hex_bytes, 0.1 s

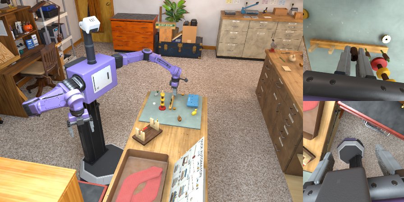R -372 797 900, 0 100 0, -91 0 -40, 94. L 190 1020 1629, 1 100 0, -30 0 -96, 16. Base. Camera 1130, 0 56 83, 100 1 0

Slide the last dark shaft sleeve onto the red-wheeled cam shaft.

80080080080080080000078689271F8018077A0FEF800800800
